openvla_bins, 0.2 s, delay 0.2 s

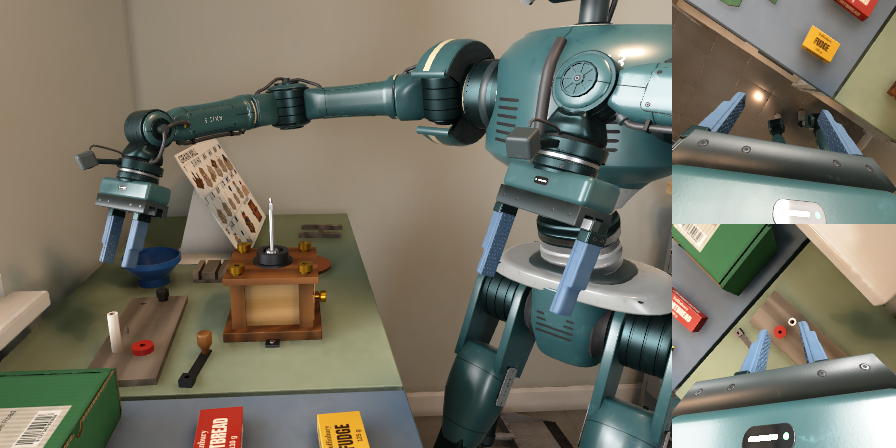R -338 52 811, -20 98 -10, -87 -13 48, 41. L 198 62 552, -29 95 14, -39 -25 89, 102. Base. Camera 444, 0 -96 -28

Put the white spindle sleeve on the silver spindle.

127 139 131 128 127 127 95 128 128 128 128 128 128 236 128 128 128
